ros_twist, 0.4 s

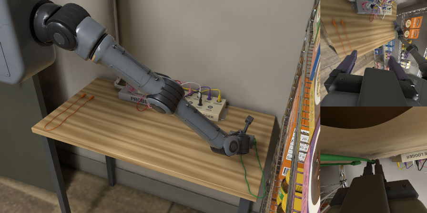R 434 -725 24, 86 5 -50, -5 100 2, 12. L 350 146 372, 3 -73 -68, -32 -65 69, 94. Base. Camera -647 -811 844, 77 33 -54, 39 -92 0

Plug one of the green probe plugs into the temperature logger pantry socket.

right_twist: {linear: {x: 0.014, y: 0.043, z: 0.143}, angular: {x: 0.74, y: 0.20, z: -0.46}}
right_gripper: {position: 0.000}
left_twist: {linear: {x: 0.000, y: 0.000, z: 0.000}, angular: {x: 0.00, y: 0.00, z: 0.00}}
left_gripper: {position: 0.094}
cmd_vel: {linear: {x: 0.000, y: 0.000}, angular: {z: 0.000}}
